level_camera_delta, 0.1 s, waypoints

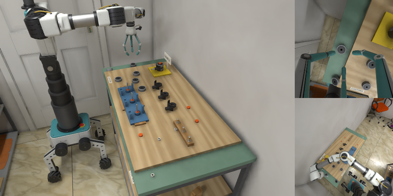R -130 665 1506, 0 100 -1, 12 -1 -99, 62, tips 0 -37 199, 32 19 200, -32 18 199. Base. Camera 782, -2 59 81, 100 3 0

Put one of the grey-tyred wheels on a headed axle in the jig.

R500500498500501500499t500500500i500500500m500500500 B503512498
